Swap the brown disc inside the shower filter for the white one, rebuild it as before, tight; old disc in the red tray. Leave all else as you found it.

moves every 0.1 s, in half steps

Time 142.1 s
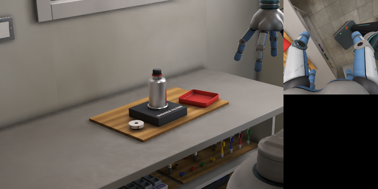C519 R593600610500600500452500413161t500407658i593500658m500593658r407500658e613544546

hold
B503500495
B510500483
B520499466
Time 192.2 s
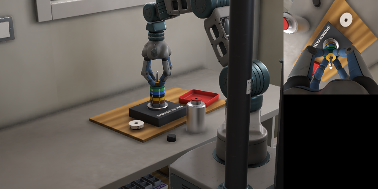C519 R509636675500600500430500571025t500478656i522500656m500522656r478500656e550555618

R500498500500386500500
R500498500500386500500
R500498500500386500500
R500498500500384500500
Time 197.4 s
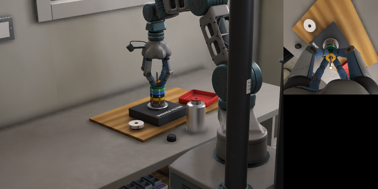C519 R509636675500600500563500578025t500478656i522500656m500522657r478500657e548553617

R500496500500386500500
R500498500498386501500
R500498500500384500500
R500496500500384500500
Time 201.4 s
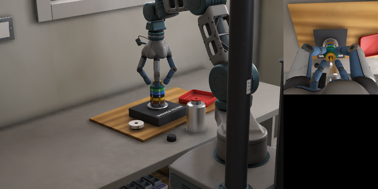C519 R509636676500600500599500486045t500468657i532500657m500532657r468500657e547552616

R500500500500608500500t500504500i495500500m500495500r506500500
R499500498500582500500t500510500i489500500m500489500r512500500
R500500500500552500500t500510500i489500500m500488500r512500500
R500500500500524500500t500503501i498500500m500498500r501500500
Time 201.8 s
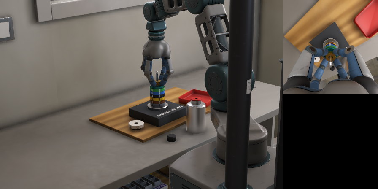C519 R509636675500600500580500440028t500476657i524500657m500524657r477500658e545551616

R500500500t500502499i495500498m500494497r506500497
Rt500507496i488500494m500487493r514500493
Rt500509496i485500493m500485493r516500493
Rr514500493
R500498500500476500500t500507497i487500494
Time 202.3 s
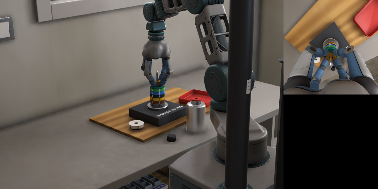C519 R509636675500600500578500438025t500478656i522500656m500522656r478500657e545551616

R500498500500432500500
R500498500500398500500
R500498500500386500500t500508496i485500493m500485493r516500493e514506507
R500498500500384500500t500510495i483500491m500482491r518500491
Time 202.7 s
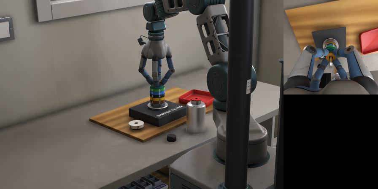C519 R509636675500600500600500495025t500478656i522500656m500522656r478500657e546552616

R500498500500384500500t500511495i481500490m500480490r520500490
R500498500500384500500m500481490r520500489
R500498500500384500500
R500498500500386500500
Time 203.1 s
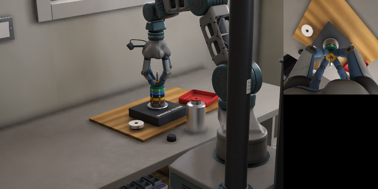C519 R509636675500600500577500563024t500478656i522500656m500521656r479500656e548553617

R500498500500386500500
R500498500500384500500e511508504
R500498500500384500500
R500498500500384500500
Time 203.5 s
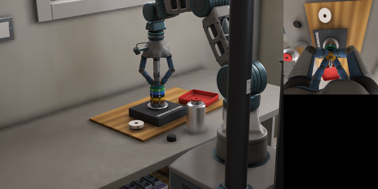C519 R509636675500600500495500600024t500478656i522500656m500521656r479500656e549554618

R500498500500386500500
R500498500500386500500
R500498500500384500500
R500498500500384500500
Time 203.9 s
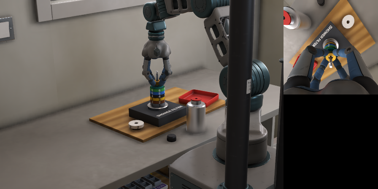C519 R509636675500600500423500564024t500478656i522500656m500521656r479500656e550555618

R500498500500386500500
R500498500500386500500e506510504
R500496500500384500500
R500496500500384500500
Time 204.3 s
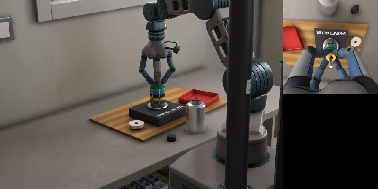C519 R509636675500600500400500497024t500478656i522500656m500522656r479500656e551556619

R500496500502386499500
R500494500502386499500
R500494500500384500500
R500496500500410500500
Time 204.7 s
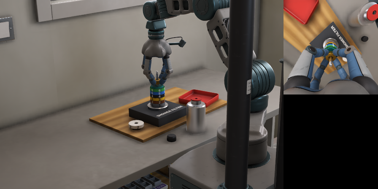C519 R509635675500600500443500417024t500478656i522500656m500521656r479500656e552557619

R500498500500454500500
hold
Rt500508496i484500492m500484492r517500492
Rt500506497i487499494m500487494r513499494
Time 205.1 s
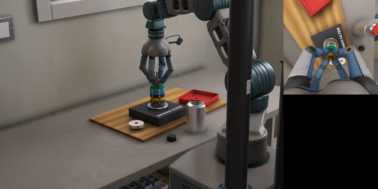C519 R509634675500600500462500408024t500478656i522500656m500521656r479500656e552557619

R502500499500498500500t500505498i490500496m500490496r510500496
R502502499500490500500t500502500i497500499m500497499r504500499
R500504500t500499500i501500500m500501500r499500500
R500504500500534500500t500497500i503500500m500503500r497500500e503506503
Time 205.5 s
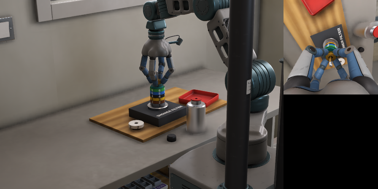C519 R509635675500600500465500406026t500477657i523500657m500522657r478500657e552557619

R500504500500582500500t500495499i505500499m500504499r496500499
R500502500500608500500t500483501i518500500m500518500r481500500
R497504499500614500500t500473501i528500501m500534499r469500500
R498504501500616500500t500471501i529500501m500532500r469500500
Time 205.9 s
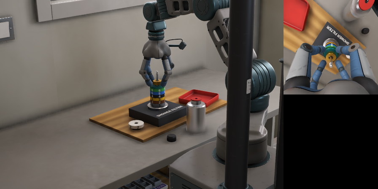C519 R509636675500600500414500449062t500459657i539500657m500541657r460500658e552557619

R504506498501608502500i520500500m500519500r480500500
R511512491506570508500r491500500
R519518483513528514500
R528524474517504519500
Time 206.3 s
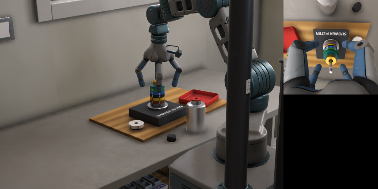C519 R510638674495600505400495499099t500441657i559500657m500559657r441500658e556554615

R527528472518498520500
R520536477515498518500
R514544487509498511500
R505554496
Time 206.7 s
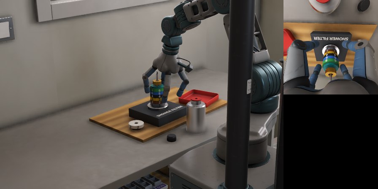C519 R515646670484597516401484497100t500441657i559500657m500559657r441500658e565551608

R501558497501500502500t500506500i494500500m500494500r506500500
R499546498t500512500i488500500m500488500r512500500
R500528500t500512500i488500500m500488500r512500500e498514510
R500514500t500512500i488500500m500488500r512500500
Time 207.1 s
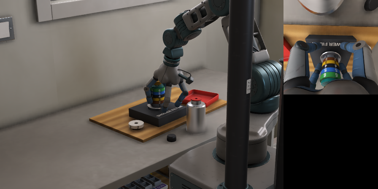C519 R515655670483597516401483497080t500451658i550500657m500550657r449500658e563553611

R502504499t500512500i488500500m500501500r499500500
Rt500507500i492500500m500499500r501500499
Rt500504498i492500498m500487498r513500497
Rt500512495i479500492m500470492r530500492
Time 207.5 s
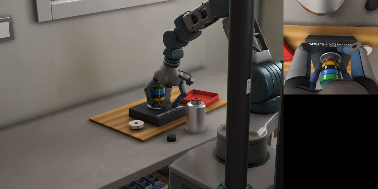C519 R515656670483597516401483497069t500462657i538500657m500550658r450500657e563554611

Rt500521490i466500483m500456482r544500482
R502498499t500520490i469500483m500454479r547500479
R500496500t500511495i483500491
R500494500t500502500i498500500m500455480r545500480
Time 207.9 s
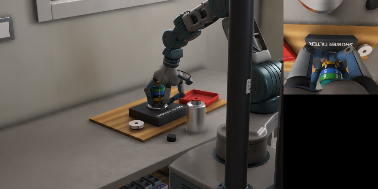C519 R514656670483597516401483497044t500484647i505500641m500547657r453500657e563554611

R500492500t500498502i504500504
R500488500
R500482500t500498501i503500503m500458482r543500482
R500480500t500498501i503500502m500459483r541500483
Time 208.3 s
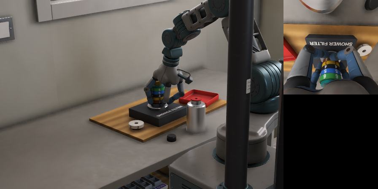C519 R514655670484597516401484497046t500482648i509500645m500547657r454500657e563553611

R500480500t500498501
R500478500i501500500m500460483
R500476500
Rt500491503i511500505m500471490r529500490
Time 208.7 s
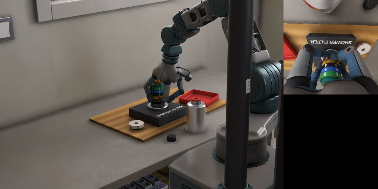C519 R514652670484598515401484497048t500480649i511500646m500547657r454500657e563553611

R501488497t500473508i532500511m500494499r505500499
Rt500463507i546500511m500511500r488500500
Rt500471504i538500506m500514500r485500500
Rm500514500r485500500
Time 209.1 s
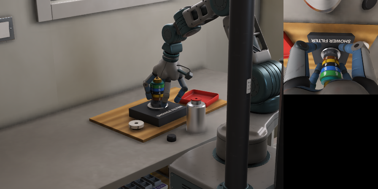C519 R514651670483597516401483497091t500445658i551500658m500555657r445500657e564552610

R502502499m500507500r493500500
Rm500502500r499500500
Rm500499500
hold
hold
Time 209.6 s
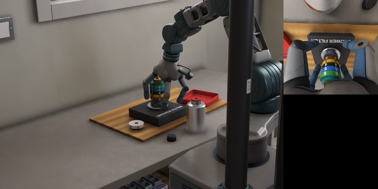C519 R514651670483597516401483497102t500440658i560500657m500561657r439500657e564552610

R493496508495500494500
R484492514487500486500
R479492521483500481500
R477494522483500481500t500506500i494500500m500494500r506500500
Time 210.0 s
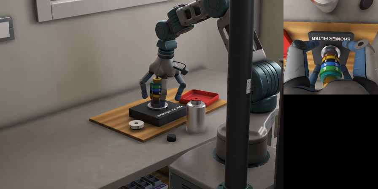C519 R512650672491599509400491498102t500440658i560500657m500561657r439500657e558555615

R480498520484500483500t500512500i488500500m500488500r512500500
R482502515488500488500t500512500i488500500m500488500r512500500
R491502509494500492500t500512500i488500500m500488500r512500500
Rt500513500i488500500m500488500r512500500
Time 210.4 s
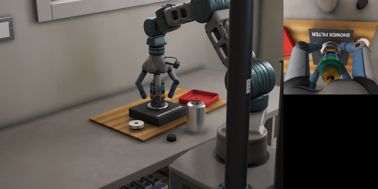C519 R509650675500600500400500498076t500454658i548500657m500548658r452500658e550559621

R502500499500500500500t500513500i488500500m500488500r512500500
Rt500512500i488500500m500488500r512500500
Rt500506500i494500500m500490500r507500500
Rt500500499i495500500m500495500r505500500
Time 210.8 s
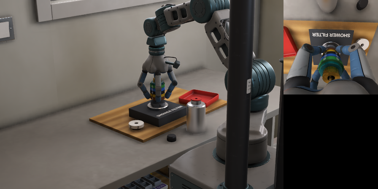C519 R509649675500600500400500498051t500466659i536500658m500536658r465500658e550559621

Rt500507498i493500498m500493498r507500498
R500498500t500517493i479500491m500479491r521500491
R500490500t500526489i466500483m500466483r533500483
R498480501t500527487i463500480m500462479r537500480
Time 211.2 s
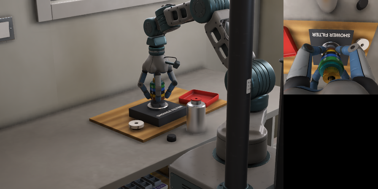C519 R509650675500600500400500498048t500467657i534500657m500534658r466500657e550559621

R498466501i464500481m500463480r536500481
R500454500
R500448500t500526488
R497438499
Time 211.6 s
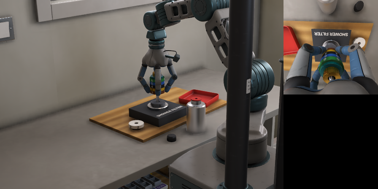C519 R509642675500600500400500498048t500468657i533500657m500534658r467500657e551557620

R497436499
R500438500
R500434500
R498428501
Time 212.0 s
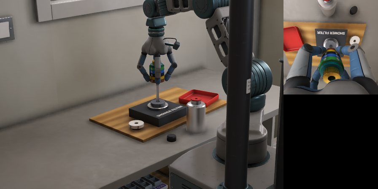C519 R509631675500600500400500498048t500468657i533500657m500534658r467500657e551555618

R500426500500498500500
R501432502500496500500
R512452508500496500500
R522480519500496500500
